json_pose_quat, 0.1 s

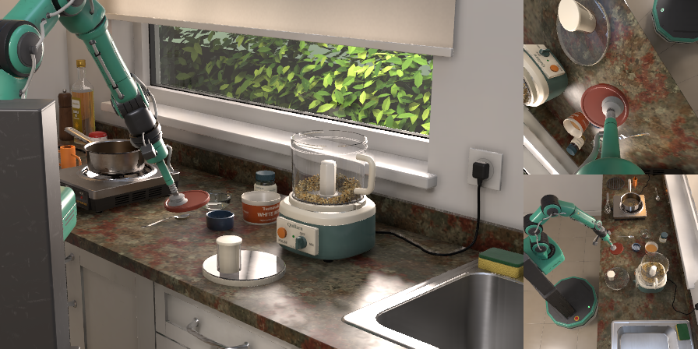R 448 -258 105, 22 -35 -91, -17 90 -39, 0. Camera -1426 -487 678, 97 3 -26, 3 -100 0
{"arm": {"position": [0.448, -0.258, 0.105], "rotation": [0.093, -0.106, 0.971, -0.192], "gripper": 0.000}}

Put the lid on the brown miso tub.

{"arm": {"position": [0.460, -0.267, 0.107], "rotation": [0.096, -0.119, 0.970, -0.192]}}
